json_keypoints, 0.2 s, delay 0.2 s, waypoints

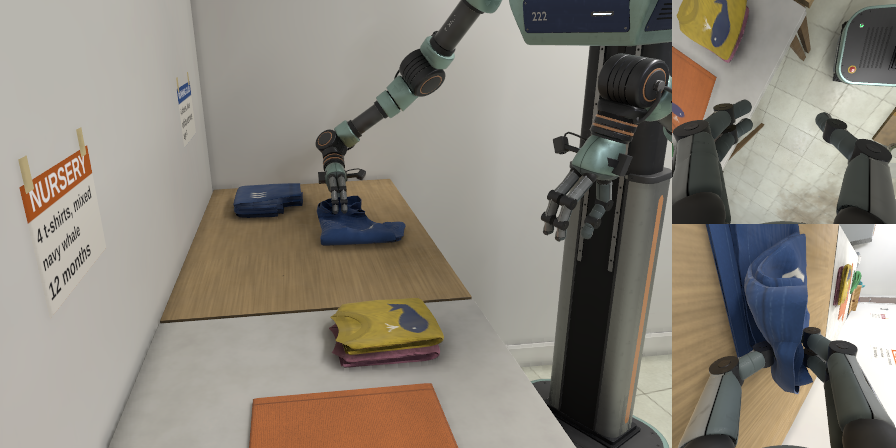R 385 -449 55, 41 72 -56, 28 48 83, 0, tips 0 -6 141, 12 10 146, -12 11 146. L 397 219 194, 26 -14 -96, -97 1 -26, 71, tips 0 45 146, 12 -43 146, -12 -44 147. Base. Camera 1173 711 518, -52 -78 -33, -82 57 -4
{"right": {"points": [336.0, -535.6, 121.5, 382.4, -453.8, 46.3, 387.9, -444.1, 62.9], "thumb": [0.0, -6.5, 141.4], "index": [11.5, 9.9, 146.1], "middle": [-11.5, 10.5, 146.0]}, "left": {"points": [366.5, 235.5, 309.1, 353.4, 219.3, 182.4, 441.3, 218.5, 206.1], "thumb": [0.0, 44.7, 145.7], "index": [11.5, -43.2, 146.4], "middle": [-11.5, -43.6, 146.6]}, "base": [0.0, 0.0, 0.000]}

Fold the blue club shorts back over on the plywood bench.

{"right": {"points": [335.3, -536.4, 121.7, 381.4, -455.0, 45.9, 387.0, -445.2, 62.4], "thumb": [0.0, 8.5, 133.4], "index": [11.5, -7.1, 137.5], "middle": [-11.5, -6.3, 137.6]}, "left": {"points": [366.5, 236.1, 308.9, 353.1, 219.7, 182.2, 441.5, 219.0, 206.0], "thumb": [0.0, 45.2, 145.7], "index": [11.5, -43.6, 146.4]}, "base": [0.0, -0.2, 0.000]}
